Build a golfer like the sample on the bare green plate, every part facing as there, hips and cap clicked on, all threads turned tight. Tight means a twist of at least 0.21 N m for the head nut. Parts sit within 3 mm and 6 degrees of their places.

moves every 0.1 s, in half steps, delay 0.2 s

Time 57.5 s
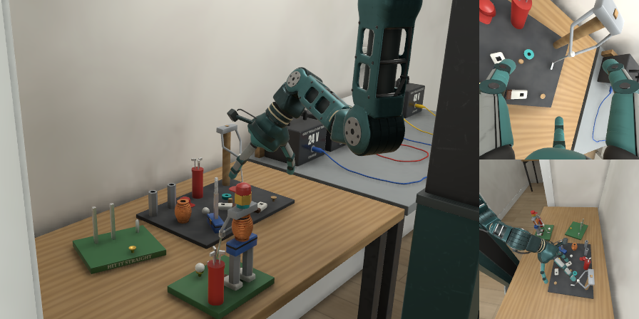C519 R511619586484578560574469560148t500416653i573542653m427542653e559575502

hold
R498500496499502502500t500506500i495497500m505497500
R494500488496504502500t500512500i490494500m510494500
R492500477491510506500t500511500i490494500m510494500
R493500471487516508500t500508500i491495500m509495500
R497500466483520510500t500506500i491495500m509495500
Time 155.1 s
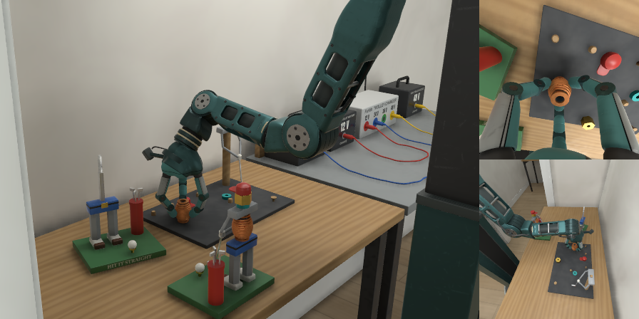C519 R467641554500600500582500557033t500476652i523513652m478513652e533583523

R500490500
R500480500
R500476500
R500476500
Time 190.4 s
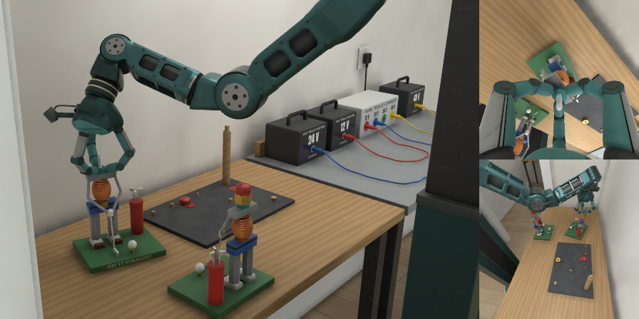C519 R428608524499600500549501587022t500481635i517510635m483510636e499563521

Rt500498500i502501500m498501500
R500496500t500499501
R500486500t500499501i501501501m499501501
R500474500t500499501
R500470500
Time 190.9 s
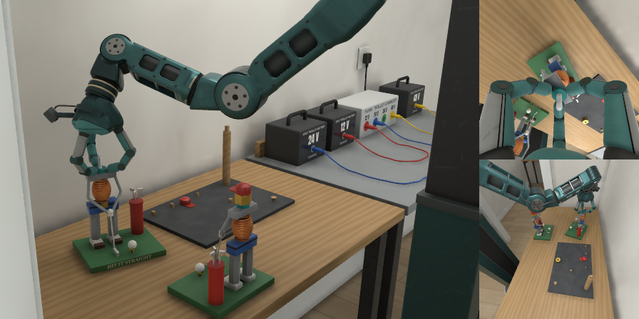C519 R428607524499600500549501587027t500478635i519511635m481511636e499563521

R500474500
R500484500
hold
hold
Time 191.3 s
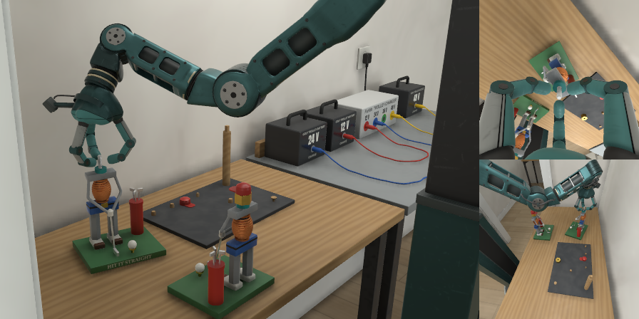C519 R428602524499600500549501587029t500477636i519511636m480511637e498562522

hold
Rt500497502i503502502m498501502
Rt500485511i514508511m487508511
Rt500464517i532519517m468519517
Rt500454513i545526513m455526513
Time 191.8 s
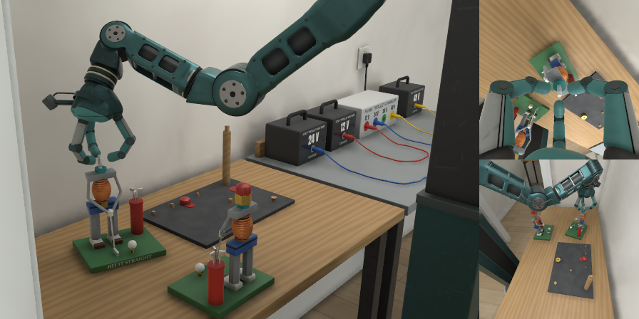C519 R428601524499600500549501587033t500475638i521512638m479512638e498562522

Rt500457504i539522504m461522504
Rt500474498
Rt500488498
hold
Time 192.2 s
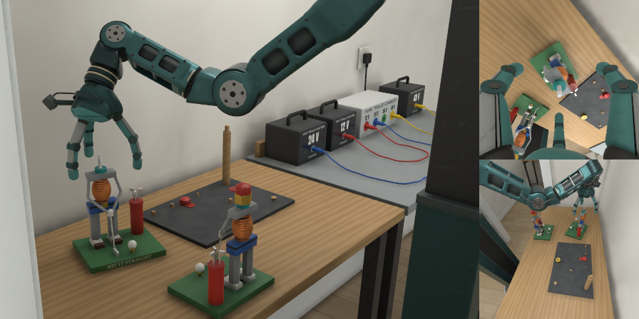C519 R428601524499600500549501587140t500423654i568539654m432539654e498562522

hold
hold
R500488500
R500474500
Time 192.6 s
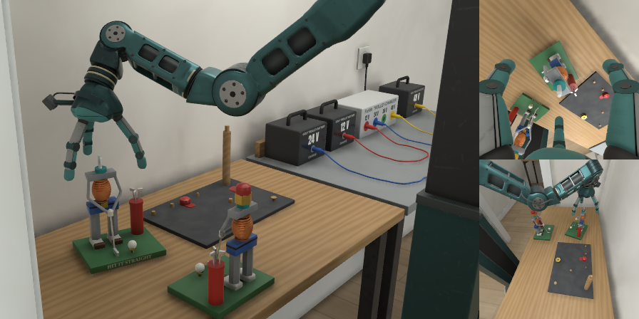C519 R428601524499600500549501587148t500416652i573542652m428542653e498562522

R500462500
R502462501t500504500i498499500m502499500
R511466505500504500500t500509500i493496500m507496500
R525476513500510500500t500512500i490494500m510494500
